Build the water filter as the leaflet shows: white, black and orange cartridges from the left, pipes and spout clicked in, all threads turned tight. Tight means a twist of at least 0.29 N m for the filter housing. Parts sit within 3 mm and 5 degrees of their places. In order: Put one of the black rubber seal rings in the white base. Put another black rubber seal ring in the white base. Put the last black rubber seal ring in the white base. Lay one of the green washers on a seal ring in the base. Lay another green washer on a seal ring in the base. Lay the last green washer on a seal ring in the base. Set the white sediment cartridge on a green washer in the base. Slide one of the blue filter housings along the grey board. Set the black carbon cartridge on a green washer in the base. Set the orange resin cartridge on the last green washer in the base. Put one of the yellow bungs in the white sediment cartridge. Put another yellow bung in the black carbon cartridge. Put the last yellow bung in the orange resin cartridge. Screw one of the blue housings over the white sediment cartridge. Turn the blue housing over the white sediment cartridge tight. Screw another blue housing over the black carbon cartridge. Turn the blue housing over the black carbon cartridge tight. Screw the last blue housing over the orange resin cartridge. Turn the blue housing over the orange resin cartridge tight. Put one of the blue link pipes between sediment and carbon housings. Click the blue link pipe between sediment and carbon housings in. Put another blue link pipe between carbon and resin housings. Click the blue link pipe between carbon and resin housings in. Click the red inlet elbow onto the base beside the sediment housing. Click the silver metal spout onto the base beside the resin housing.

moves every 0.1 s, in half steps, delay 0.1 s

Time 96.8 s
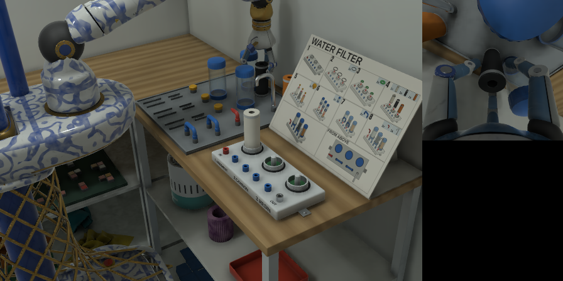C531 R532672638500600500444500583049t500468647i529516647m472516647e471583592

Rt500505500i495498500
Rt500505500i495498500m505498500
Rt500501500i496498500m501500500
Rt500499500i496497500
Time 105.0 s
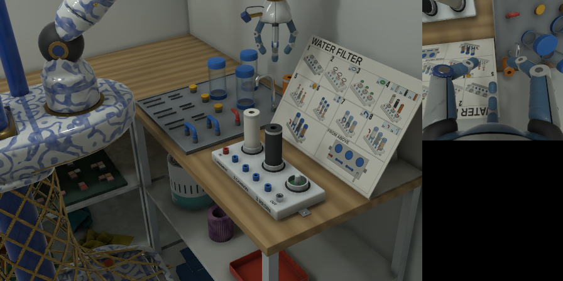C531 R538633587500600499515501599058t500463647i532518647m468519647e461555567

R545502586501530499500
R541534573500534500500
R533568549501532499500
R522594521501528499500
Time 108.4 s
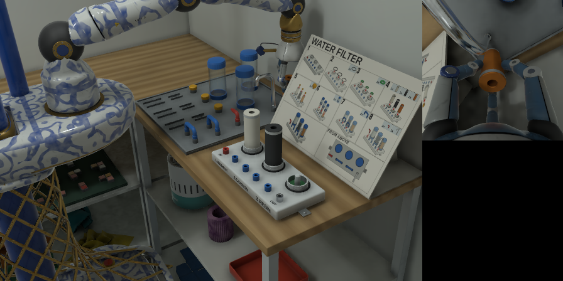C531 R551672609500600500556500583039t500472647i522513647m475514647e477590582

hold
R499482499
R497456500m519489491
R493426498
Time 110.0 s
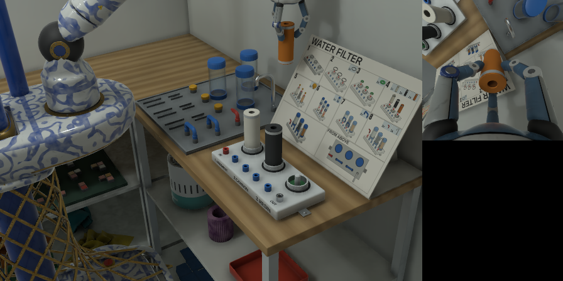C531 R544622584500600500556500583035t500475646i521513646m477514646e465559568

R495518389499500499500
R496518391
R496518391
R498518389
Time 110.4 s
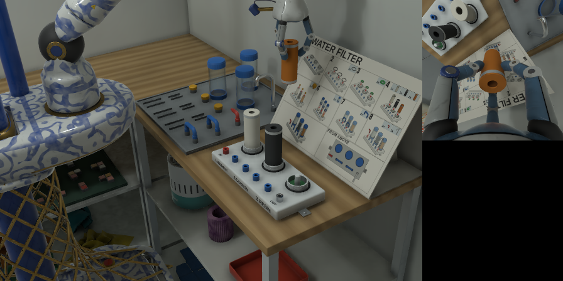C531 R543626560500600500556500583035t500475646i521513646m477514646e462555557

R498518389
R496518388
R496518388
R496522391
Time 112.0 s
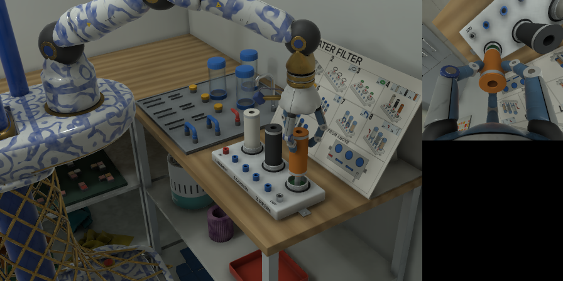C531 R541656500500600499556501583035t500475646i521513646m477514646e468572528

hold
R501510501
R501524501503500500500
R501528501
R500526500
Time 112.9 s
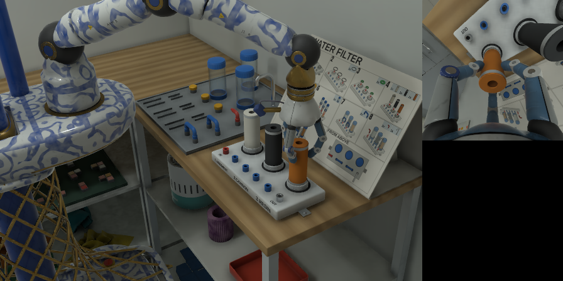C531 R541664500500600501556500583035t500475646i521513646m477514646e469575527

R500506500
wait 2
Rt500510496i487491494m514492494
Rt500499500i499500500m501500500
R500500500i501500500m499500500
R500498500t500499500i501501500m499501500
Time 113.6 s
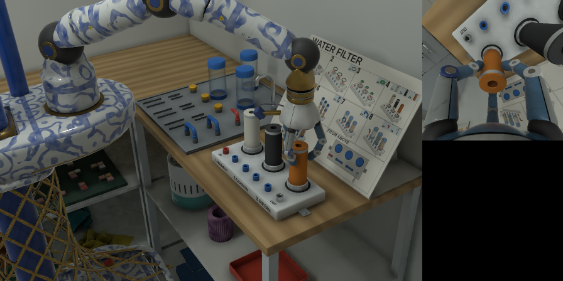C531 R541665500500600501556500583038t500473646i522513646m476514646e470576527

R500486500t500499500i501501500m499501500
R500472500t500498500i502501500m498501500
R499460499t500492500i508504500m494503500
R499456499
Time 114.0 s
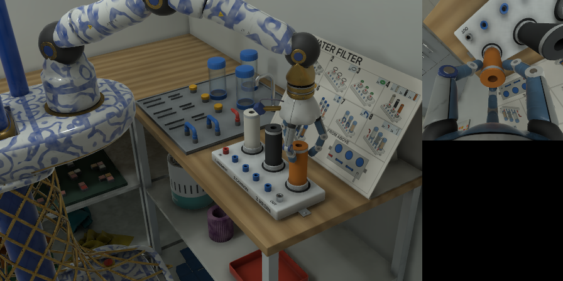C531 R541661500500600501556500583042t500471646i524515647m474516647e469575528

R500464500i506503500m496502500
R501474501
R500488500
R500496500
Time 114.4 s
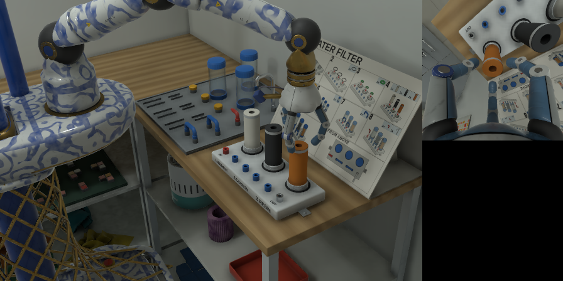C531 R541655500500600501556500583056t500464646i531518647m469518647e468572528

hold
hold
R492486521500502500500t500502500i497498500m502498500
R481474544500504500500t500504500i495497500m504497500
R468474575499504501500
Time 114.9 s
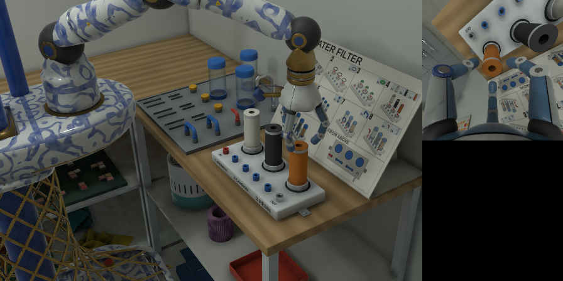C531 R540654502500600501556499583055t500464646i531518647m469518647e467570529

R461486594500504503500t500504500i495497500m504498500
R458494602501506501500t500504501i496498500m504498500
R456496604501506501500t500504501
R456496607500506500500t500503499i495497498m505497498
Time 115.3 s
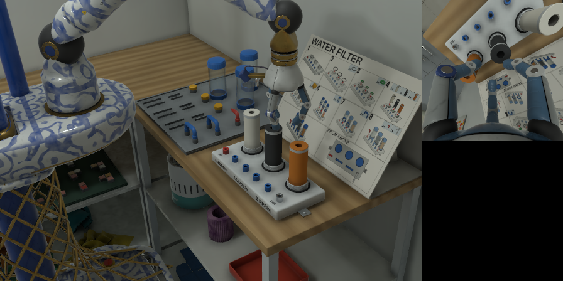C531 R533650520500600500559500580044t500470646i525515647m474515647e461556539

R457496605499506501500t500510496i487492495m513492495
R456496604500506503500t500501500i501500500m500500501
R456500604501506501500
R458506602501506501500i507504503m494504503
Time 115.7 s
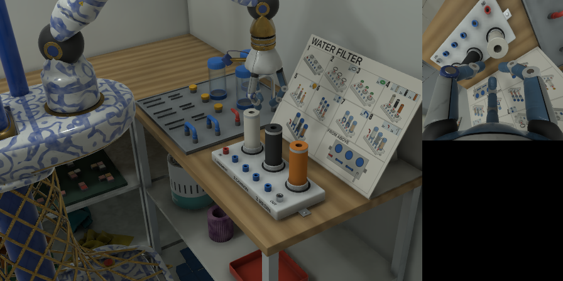C531 R523650543500600500563500578026t500477645i517510644m483510644e454547550

R458514602501506501500i503502501
R459522601501506501500t500499500
R458530600501506501500
R458532600500504500500
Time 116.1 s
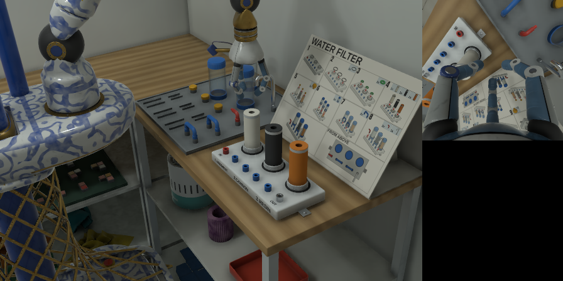C531 R514653565500600500567500574038t500473647i524514647m477513647e449543559

R459534598500504500500
R459532598501506501500
R458532597501506501500
R456534598500506500500
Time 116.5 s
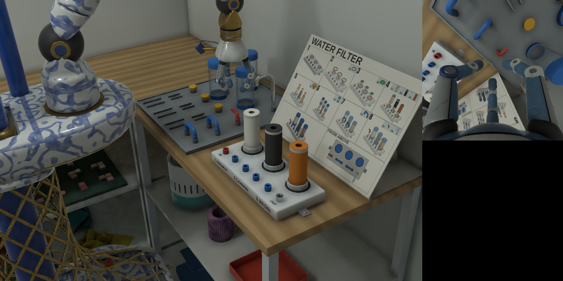C531 R505660586500600500570500572038t500473647i524514646m477513647e448543569

R458536597500506500500
R466538585500506500500
R472542565
R484540539501502499500
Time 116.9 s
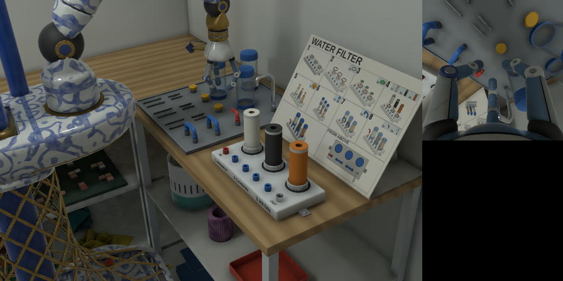C531 R497668606500600499573501569038t500472647i524514646m477513647e448546581

R494532514
R499518501
hold
hold
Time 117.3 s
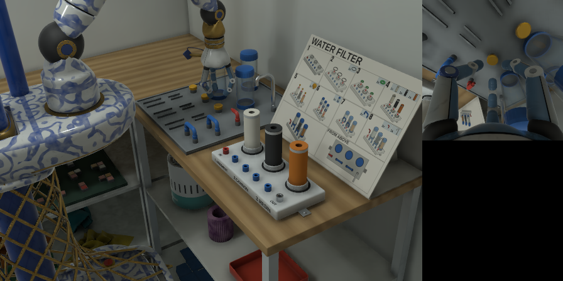C531 R495675611500600499573500568038t500472647i524514646m477514647e450550585

hold
hold
R500518500
R499538499
R497548500
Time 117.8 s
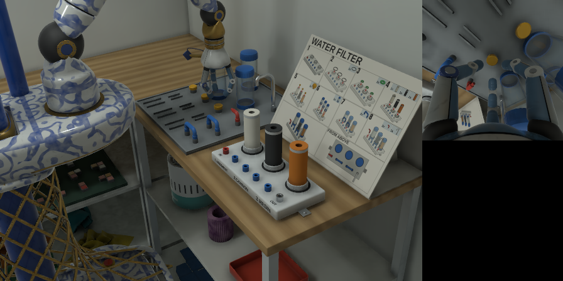C531 R495676611500600500573500568038t500472647i524514646m477514647e451551586

R499546501
R500536500
R499526499
R499512499
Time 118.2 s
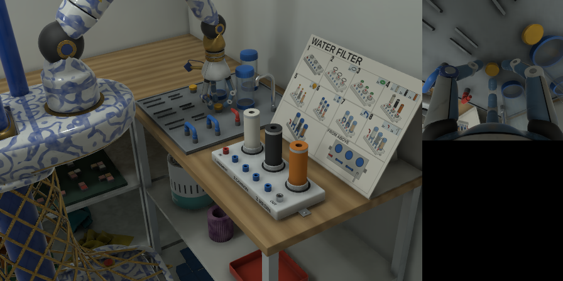C531 R495686612500600500573500568038t500472647i524514646m477514647e456556588

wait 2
R500500500
Rt500503500i498499500m503498500
Rt500505500i496498500m505497500
Rt500505500
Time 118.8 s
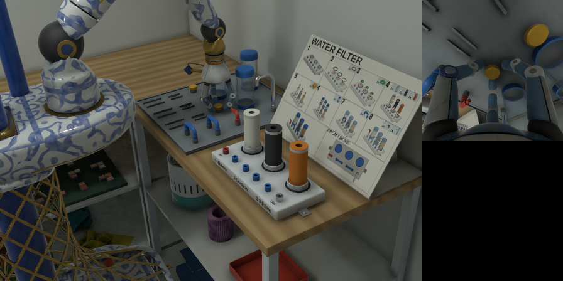C531 R494688611500600500573500568038t500473647i523514646m477513647e456557589

Rt500505500i496498500m505497499
Rt500505500i496498500m503498499
Rt500505500i496497500m501499499
Rt500501500i496497500
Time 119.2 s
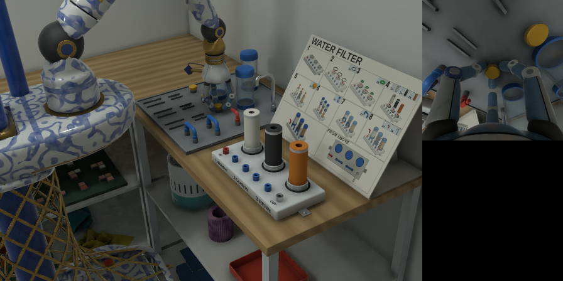C531 R494688611500600500573500568027t500479647i519511647m481511647e456557589

Rt500499500i496497500
Rt500503499i497498499m504498499
Rt500508497i493496496m509495496
R500496500t500511496i491495495m511494495
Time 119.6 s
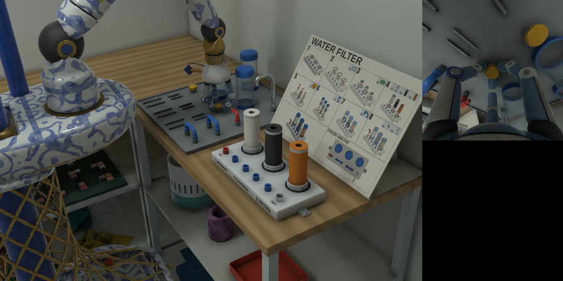C531 R494688611500600500573500568025t500479647i516509647m480511647e456557589

R501482499t500509496
R503464492
R510452469m510493496
R519448446
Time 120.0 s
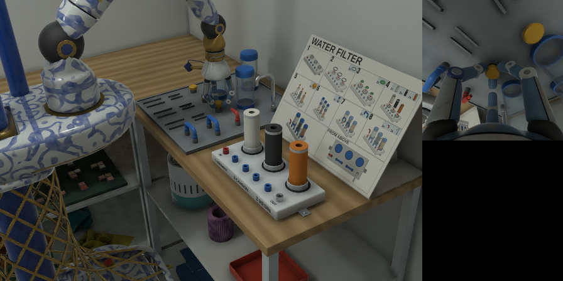C531 R495684611500600500573500568023t500482646i516510646m482511646e455555587

R525448426
R529448415t500509496i490494494m512492494
R532448410t500510496i489493494m513492494
R532450407t500511495i488492493m514491492
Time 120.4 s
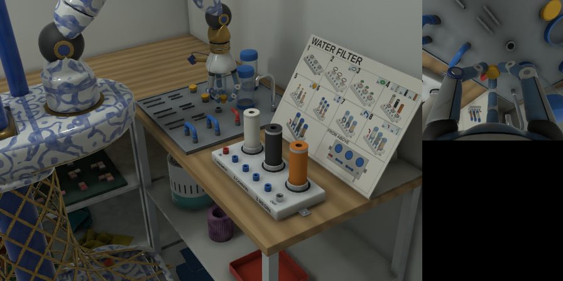C531 R499672596501600500573500568023t500482646i516509646m482511647e452547576

R532450407
R530450408i488493494m514491493
R530450408
R530452408
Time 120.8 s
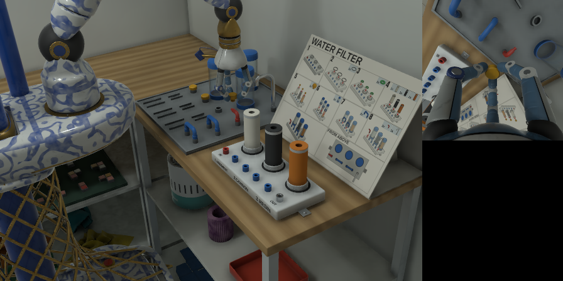C531 R506661576500600500573500568022t500482646i516509646m482510646e449543564

R532452407
R530454408
R527458417
R524466428
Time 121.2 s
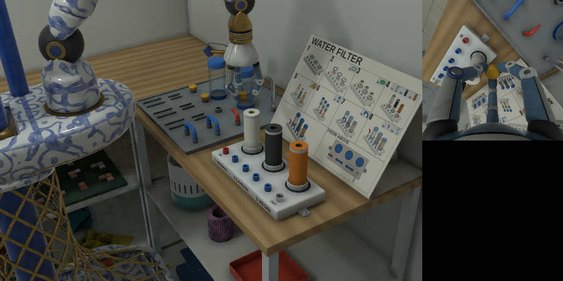C531 R512651556500600500573500568022t500482646i516509646m482510646e447541556

R517482447
R512496468
R505502485
hold
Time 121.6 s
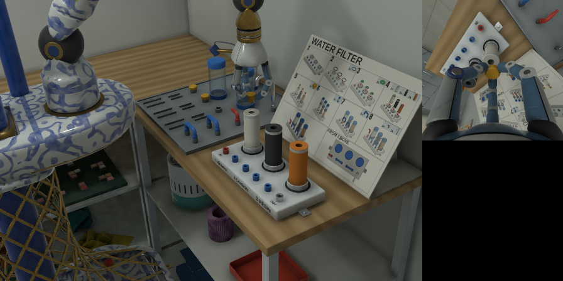C531 R516647544500600500573500568022t500482646i516509646m482510646e448542551

hold
hold
hold
R500514500
R499528501
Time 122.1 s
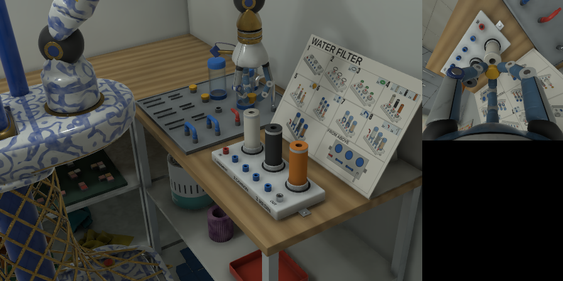C531 R516647544500600500573500568022t500482646i516509646m482510646e448542551

R500530500
R500524500
R499520501
R499516501
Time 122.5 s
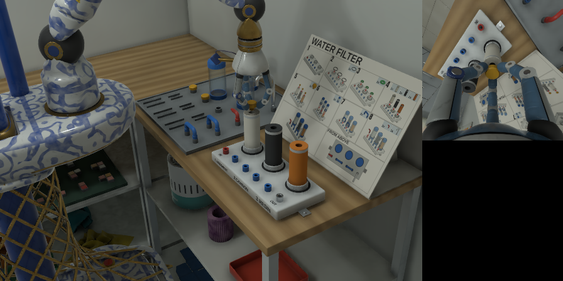C531 R516653544500600500573500568022t500482646i516509646m482510646e451544551

R500508500
hold
R500500500
hold
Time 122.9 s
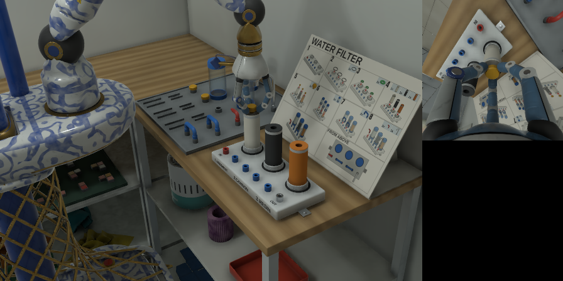C531 R516655544500600500573500568022t500482646i516509646m482510646e451545550

Rt500508497i491495496m510493495
Rt500503499i497498499m504497499
R500498500t500499500i501500500m499500500
Rt500499500i501501500m499501500
Rt500498500i501501500m499501500
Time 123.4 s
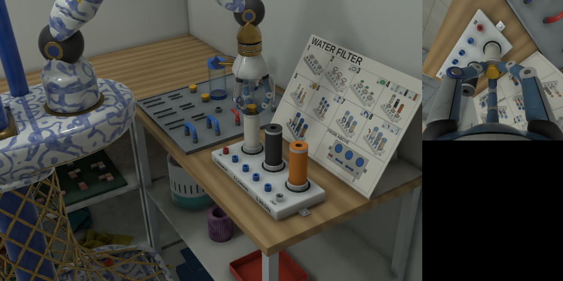C531 R516655544500600500573500568025t500480647i517510646m481511647e451545550

Rt500498500i502501500m498501500
Rt500494500i505503500m495503500
Rt500494500i506503500
Rm497501500
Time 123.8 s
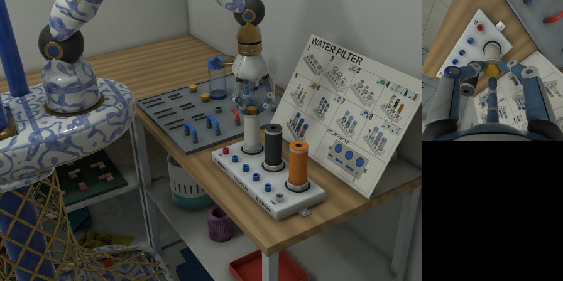C531 R516655544500600500573500568033t500476647i520512646m478513647e451545551

hold
R500498500
R499478501
R497454508500498500500
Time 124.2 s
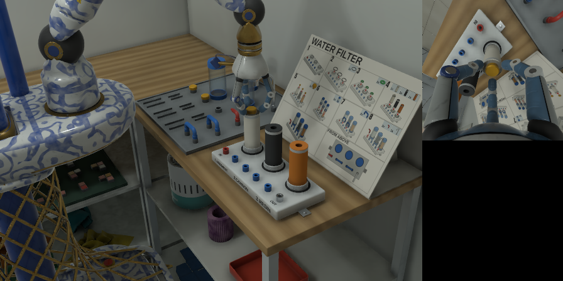C531 R516654544500600500573500568039t500473647i523513647m476514647e451545551

R484452539500494500500
R469468576500490500500
R461480597500488500500
R459486601501486501500
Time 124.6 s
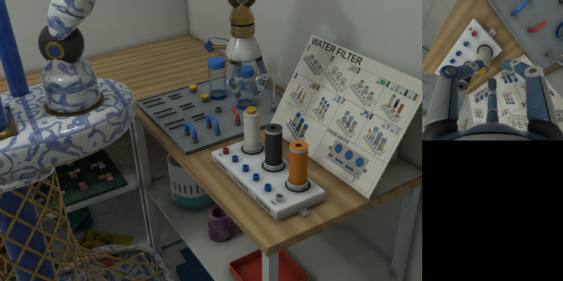C531 R512646555501600499570500572039t500473647i524513647m476514647e445540554

R459488601501488501500
R459488601501488501500
R459486601501488501500
R459488601501488501500
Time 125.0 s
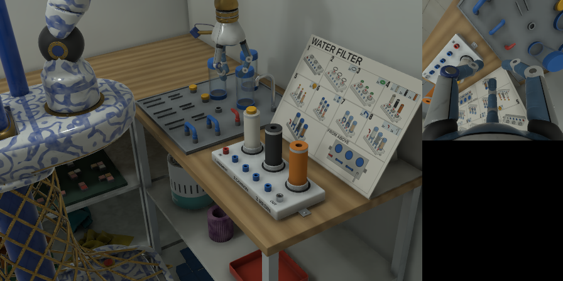C531 R503643577500600500563500578039t500473647i524513647m476514647e438536561

R459494601500488500500
R458500602500488500500
R458510600501488501500
R459520598501488501500
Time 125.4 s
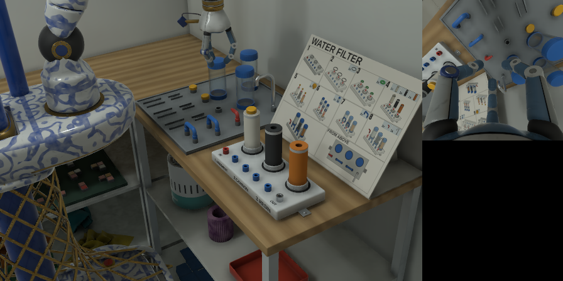C531 R494642599501600499556500583039t500473647i524513647m476514647e434534568

R461524600501488501500
R461524600501488501500
R459526598501488501500
R459526598501488499500
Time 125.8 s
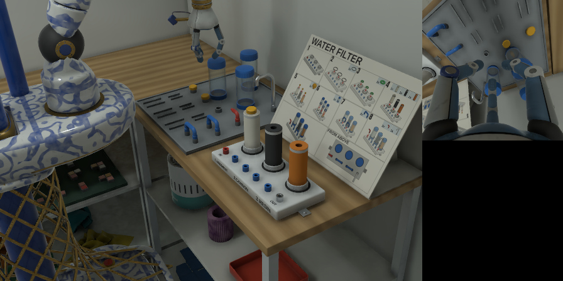C531 R486648620500600499548501588039t500473647i524513647m476514647e436537576

R458528597501488499500
R459530596501488501500
R464548583501486501500
R474570567503486500500
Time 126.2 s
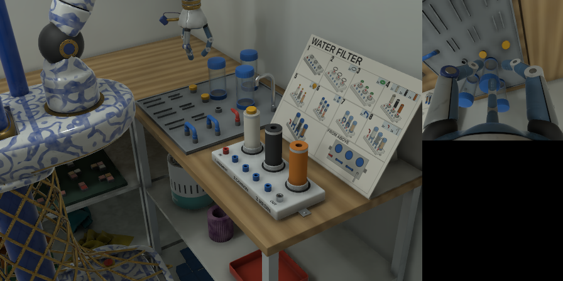C531 R477654641499600499540501592039t500473647i524513647m476514647e439542588

R482582543501488499500
R489582523501490499500
R495564510
R500542503
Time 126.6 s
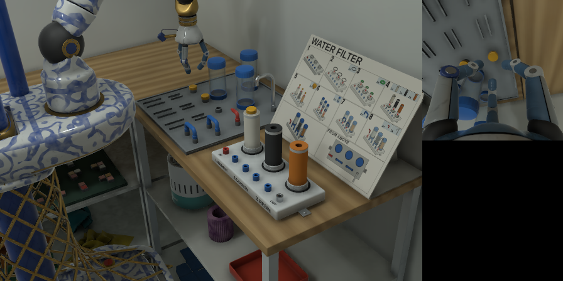C531 R473671650500600499532501595039t500473647i524513647m476514647e443552599

R500520500
hold
R500500500
hold
hold
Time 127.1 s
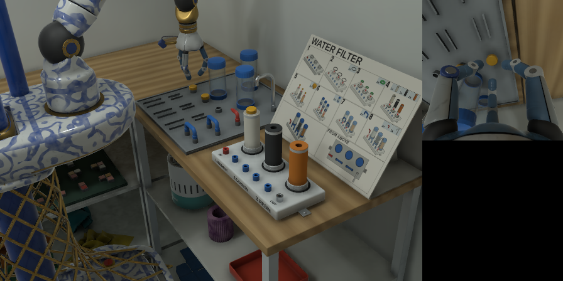C531 R473675650500600500532500595039t500473647i524513647m476514647e445555601

R500518497
R499536499
R499546499
R499544499
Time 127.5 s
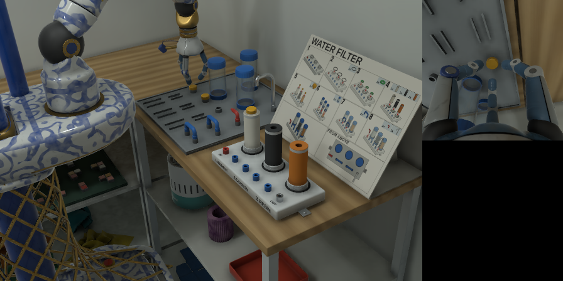C531 R473680650500600500532500595039t500473647i524513647m476514647e446557602

R500536497
R500524500
R500512500
hold
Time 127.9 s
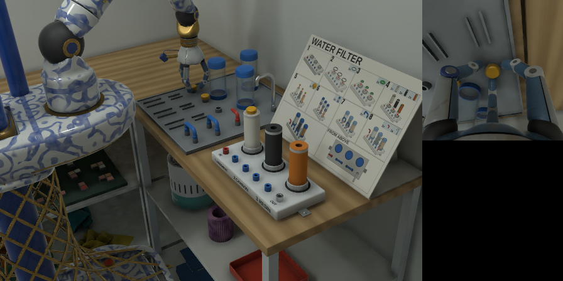C531 R473687650500600500532500595039t500473647i524513647m476514647e448562605

R499500499
hold
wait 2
Rt500506500i496498500m505497500
hold
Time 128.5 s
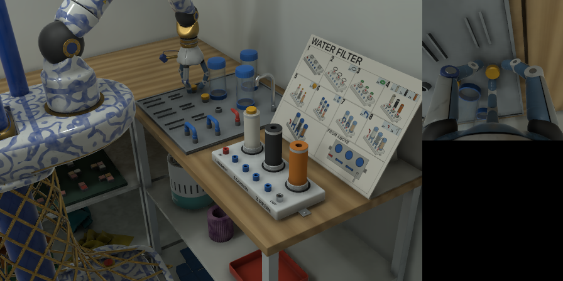C531 R473688650500600500532500595039t500473647i524513647m476514647e448562605

Rt500506500i496498500m505497500
Rt500506500i496498500m506497500
Rt500506500i496498500m506497500
Rt500504499i496498500m501500499
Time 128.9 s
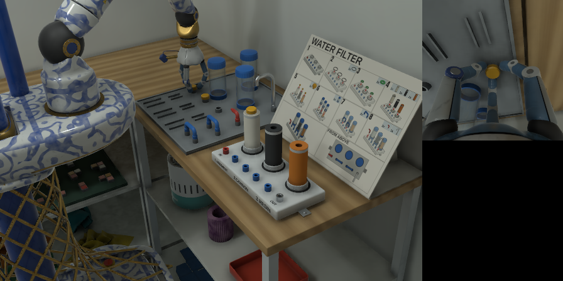C531 R473688650500600500532500595027t500480647i520511647m480511647e448562605

Rt500500499i495497500
Rt500506497i495497497m508495496
Rt500510496i491494495m514492494
hold
